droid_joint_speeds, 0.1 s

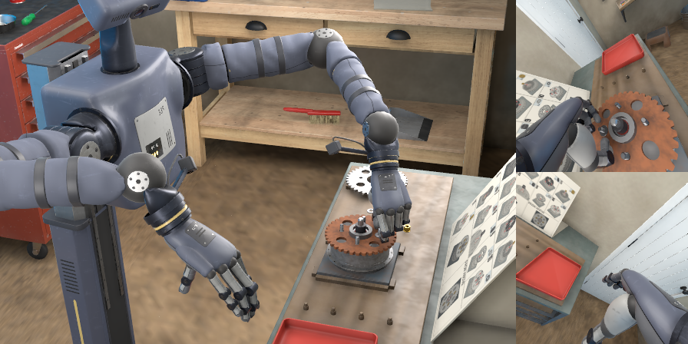R joints 5 107 4 118 -90 58 -147, 469 -396 1106, 0 0 -100, 100 0 0, 96, tips 15 -12 123, 21 106 124, 4 106 125, -13 107 122, -28 104 102. L joints 98 36 -110 89 106 -39 -16, 589 87 948, 0 1 -100, -48 88 0, 18, tips 17 -24 107, 17 -69 108, 6 -43 74, -10 -40 66, -22 -39 59. Torso joints 693. Base. Camera 939 -1207 1826, -38 79 -48, 91 42 -4

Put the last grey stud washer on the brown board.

[-0.04, 0.02, 0.03, -0.01, 0.01, -0.02, 0.00, 0.00, 0.000, 0.000, 0.000, 0.000, 0.000, 0.000, 0.000, 0.000, 0.000, 0.000, 0.000, 0.000, 0.000, 0.000, 0.000, -0.04, -0.01, 0.00, -0.03, 0.00, 0.01, -0.02, 0.82, 0.000, 0.000, 0.000, 0.000, 0.000, 0.000, 0.000, 0.000, 0.000, 0.000, 0.000, 0.000, 0.000, 0.000, 0.000, 0.000, 0.000, 0.000, 0.00]
